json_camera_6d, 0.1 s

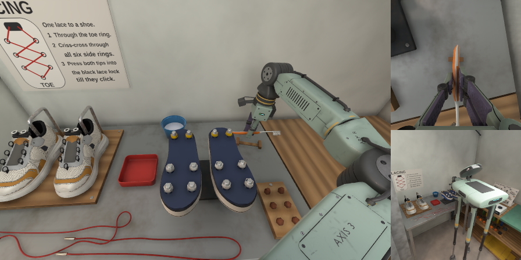R 216 10 696, -14 74 66, 21 -63 75, 11. Base. Head 6 40. Camera 519, 0 -77 -64
{"arm": {"position": [0.216, 0.010, 0.696], "rotation": [-0.968, -0.242, 0.069, 0.210, -0.626, 0.751], "gripper": 0.011}, "base": [0.000, 0.000, 0.000], "head": [0.101, 0.699]}

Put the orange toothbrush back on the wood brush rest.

{"arm": {"position": [0.216, 0.010, 0.695], "rotation": [-0.969, -0.237, 0.070, 0.208, -0.627, 0.751], "gripper": 0.000}, "base": [0.000, 0.000, 0.000], "head": [0.100, 0.696]}
